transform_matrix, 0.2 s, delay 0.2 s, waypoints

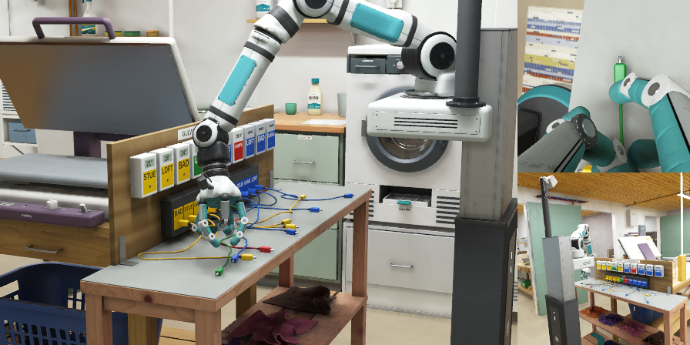R 430 447 72, -29 34 -89, 62 -65 -45, 39, tips 0 28 100, 20 -6 147, 16 22 108, -16 22 108, -20 -6 146. Base. Camera -346 2102 562, 38 -91 -18, -92 -38 0
matrix: 0.732 0.616 -0.291 0.430 0.681 -0.646 0.344 0.447 0.024 -0.450 -0.893 0.072; gripper: 0.039; thumb: 0.000 0.028 0.100; index: 0.020 -0.006 0.147; middle: 0.016 0.022 0.108; ring: -0.016 0.022 0.108; little: -0.020 -0.006 0.146
base: 0.000 0.000 0.000

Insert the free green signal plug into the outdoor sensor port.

matrix: 0.907 0.385 -0.170 0.434 0.421 -0.814 0.401 0.470 0.016 -0.435 -0.900 0.059; index: 0.020 -0.006 0.146
